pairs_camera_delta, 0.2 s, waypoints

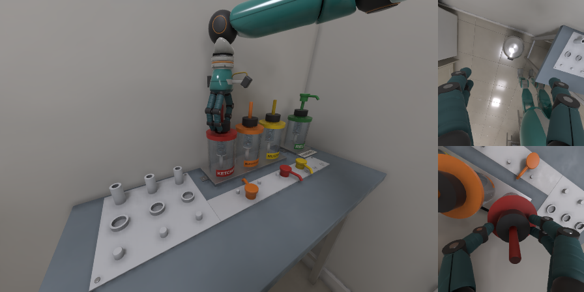R 10 -71 451, 0 92 39, -47 35 -81, 59, tips 0 -38 145, 12 38 147, -12 38 147. L -475 -56 -52, 0 91 40, 71 -28 64, 126, tips 0 75 145, 12 -74 147, -12 -74 147. Base. Head -45 24. Camera 296, 0 -91 -41

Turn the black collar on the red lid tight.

R: position x=-1 y=+0 z=+0 rotation rx=+0.0 ry=-25.5 rz=-10.8 grip=+1 thumb thumb_x=+0 thumb_y=+0 thumb_z=+0 index index_x=+0 index_y=+0 index_z=+0 middle middle_x=+0 middle_y=+1 middle_z=+0 | L: position x=+0 y=-1 z=+0 | base forward=+0 left=+0 turn_left=+0.0 | head pan=+0.1 tilt=+0.1
